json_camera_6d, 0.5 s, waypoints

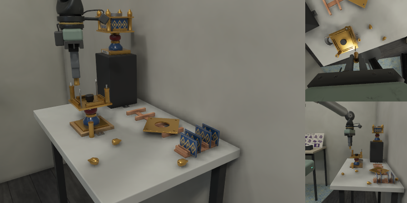R -215 -81 738, 0 95 32, 31 31 -90, 14. Base. Camera 357, 1 -95 -32
{"arm": {"position": [-0.215, -0.081, 0.738], "rotation": [0.951, -0.096, 0.294, 0.310, 0.309, -0.899], "gripper": 0.014}, "base": [0.000, 0.000, 0.000]}

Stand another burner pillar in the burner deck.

{"arm": {"position": [-0.208, -0.074, 0.745], "rotation": [0.939, -0.107, 0.326, 0.343, 0.306, -0.888], "gripper": 0.000}, "base": [0.000, 0.000, 0.000]}
